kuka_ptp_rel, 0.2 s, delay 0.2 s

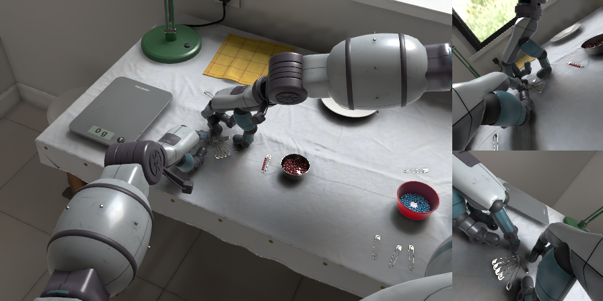R joints -12 87 33 108 60 -43 40, 661 -592 -1, 4 2 -100, 98 -17 4, 16, tips 24 32 133, 26 84 135, 8 54 92. L joints 109 -8 -90 65 90 -35 -19, 700 -471 -10, 2 -26 -97, -10 96 -26, 0, tips 44 -95 117, 40 -139 149, 8 -50 80. Torso joints 290. Camera 283 187 877, 30 -61 -73, -89 -45 1

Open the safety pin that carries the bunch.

R: PTP_REL {A1 -0.04, A2 0.17, A3 -0.07, A4 -0.11, A5 0.37, A6 0.33, A7 -0.57}
R: GRIP(13.4)
R: SET_thumb({thumb_x 0.0, thumb_y 4.2, thumb_z -0.9})
R: SET_index({index_x 0.0, index_y -3.1, index_z 1.0})
L: PTP_REL {A1 -0.02, A2 -0.01, A3 0.02, A4 -0.05, A5 0.03, A6 -0.01, A7 -0.06}
L: SET_index({index_x 0.4, index_y 0.9, index_z -0.3})
